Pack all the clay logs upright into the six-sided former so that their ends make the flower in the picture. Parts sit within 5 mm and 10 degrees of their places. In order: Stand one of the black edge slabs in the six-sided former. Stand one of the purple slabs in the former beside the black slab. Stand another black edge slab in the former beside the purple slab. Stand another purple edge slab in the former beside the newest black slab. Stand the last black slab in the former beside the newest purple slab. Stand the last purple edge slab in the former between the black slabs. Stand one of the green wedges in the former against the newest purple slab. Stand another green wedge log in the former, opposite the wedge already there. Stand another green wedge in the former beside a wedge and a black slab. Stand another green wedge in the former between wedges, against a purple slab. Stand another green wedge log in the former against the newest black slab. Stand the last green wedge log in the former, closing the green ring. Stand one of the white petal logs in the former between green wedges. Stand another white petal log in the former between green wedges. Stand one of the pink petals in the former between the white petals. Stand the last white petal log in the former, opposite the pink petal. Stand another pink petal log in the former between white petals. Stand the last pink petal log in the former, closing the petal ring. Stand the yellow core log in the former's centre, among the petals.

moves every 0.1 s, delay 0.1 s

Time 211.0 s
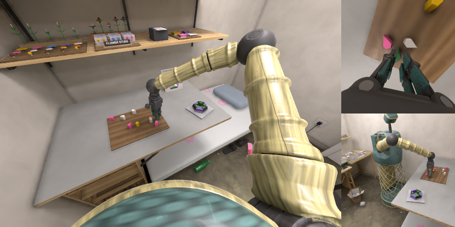C545 R476644396500600500440500580019e576529364 E490544

R500510499
R500510500
R499507500
R499504500
hold
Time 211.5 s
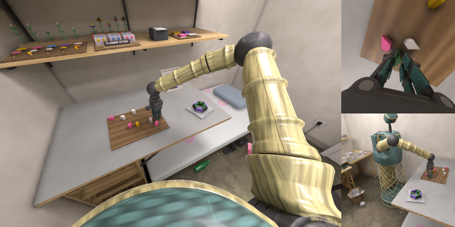C545 R476649396500600500440500580019e574531364 E490544

hold
R499499499500500500490
hold
hold
R500500500
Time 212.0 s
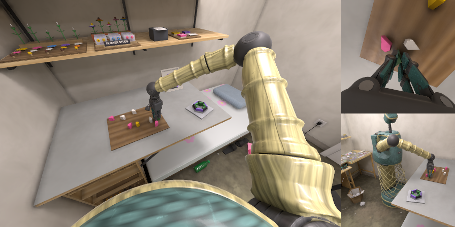C545 R476649396500600500440500580012e574531364 E490544

hold
R500500500500500500496
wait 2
R500490500
R500479500e507492496
R500472500e508489494
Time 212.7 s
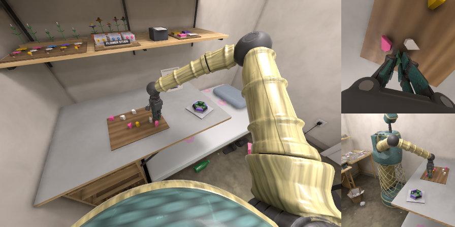C545 R476646396500600500440500580012e576529363 E490544

R500473499e506488494
R499483500
R500494501
hold
hold
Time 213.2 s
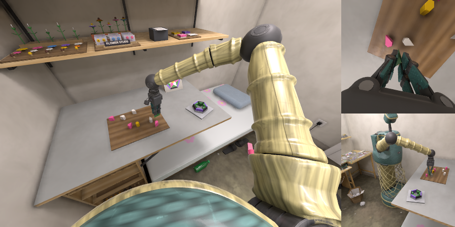C545 R476637396500600500440500580012e577526362 E490544

R514499503500505500500
R529498508500510500500
R541498512500513500500e533498491
R547499514500515500500e537500489
R549498514500516500500e537498487
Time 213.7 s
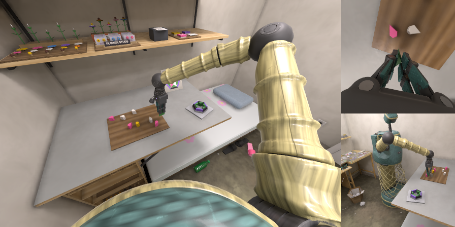C545 R487637400500600500451500587012e586525360 E490544

R550497514500516499500e536497486
R551497515500516499500e535499486
R550498515500516500500e533501486
R551499515500516500500e533501484
R551498515500516499500e531501484
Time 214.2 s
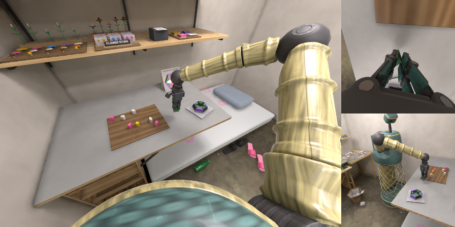C545 R517636408499600500482500598012e610525350 E490544

R550497515500516499500e529502485
R550498515500517499500e527502485
R550499514500516499500e526503484
R549498514500516500500e525504484
R545499513500515500500e521504487
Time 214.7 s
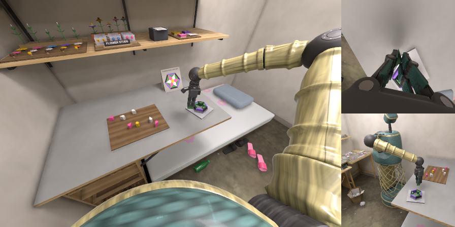C545 R545635416500600500513500599012e625527341 E490544

R538501511500512499500e517504490
R524505507500508499500
R512509503500504499500
R505507501
R501503500
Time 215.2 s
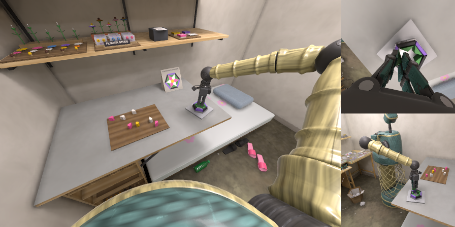C545 R559638420500600500529500596012e630529339 E490544

R499501500
hold
hold
hold
R498501500
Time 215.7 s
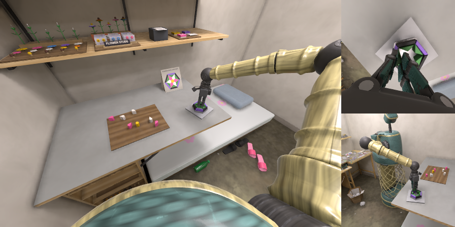C545 R559639421500600500529500596012e630529339 E490544

R498502501499500500500
R499504501
R499506500
R499509499
R499510499
